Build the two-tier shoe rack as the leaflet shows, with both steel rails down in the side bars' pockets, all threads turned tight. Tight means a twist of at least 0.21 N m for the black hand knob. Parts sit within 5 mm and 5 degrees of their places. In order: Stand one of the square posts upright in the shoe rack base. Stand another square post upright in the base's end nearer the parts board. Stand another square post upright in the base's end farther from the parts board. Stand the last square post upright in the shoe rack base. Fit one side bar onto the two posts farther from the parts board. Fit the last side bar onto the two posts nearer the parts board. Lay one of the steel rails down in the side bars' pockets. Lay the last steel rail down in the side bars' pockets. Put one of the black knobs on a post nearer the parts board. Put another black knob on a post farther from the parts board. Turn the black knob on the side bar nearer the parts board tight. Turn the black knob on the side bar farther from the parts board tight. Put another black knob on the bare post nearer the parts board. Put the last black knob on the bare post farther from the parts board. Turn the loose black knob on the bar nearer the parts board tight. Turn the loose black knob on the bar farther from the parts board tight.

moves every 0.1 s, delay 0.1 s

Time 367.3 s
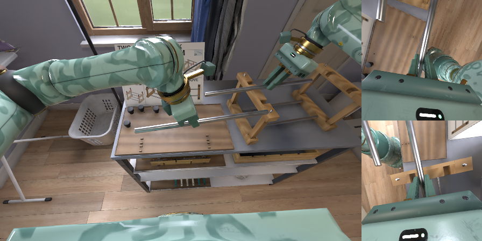C553 R578587350463593494482499598015e620548286 L511587310537592506517500402015e421549303

B515455499
B518448499
B520443499
B522438499
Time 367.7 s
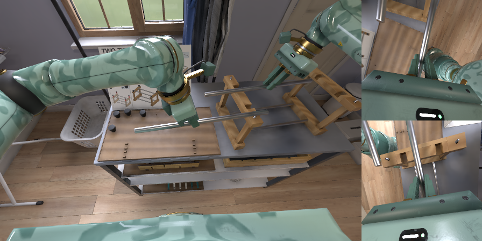C553 R578587350463593494482499598015e621548286 L511587310537593506517500402015e423549303

B523436499
B524434499
B523434499
B521438499
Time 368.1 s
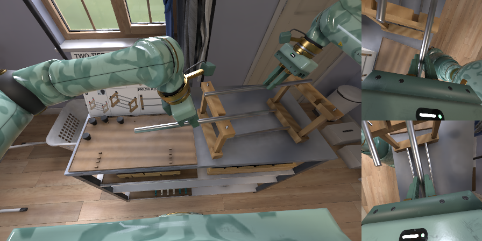C553 R578587350463593494482499598015e621548286 L511587310537593506517500402015e422549303

B520442499
B519447499
B516455499
B512464499
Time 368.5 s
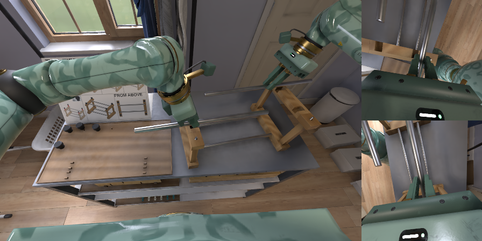C553 R577587350463593494482499598015e619548285 L511587310537593506517500402015e421549302

B509474500
B506484500
hold
hold
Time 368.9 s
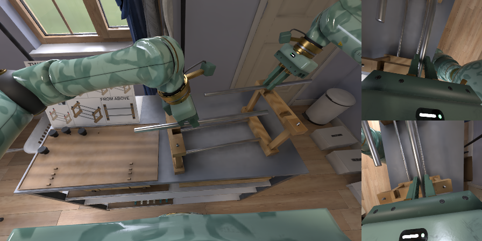C553 R577587350463593494482499598015e617548285 L511587310537593506517500402015e418549301

hold
hold
hold
hold
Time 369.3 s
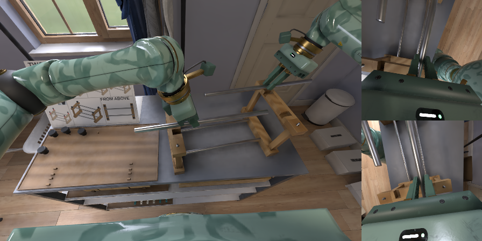C553 R578587350463593494482499598015e618548285 L511587310537593506517500402015e419549302

hold
hold
hold
hold
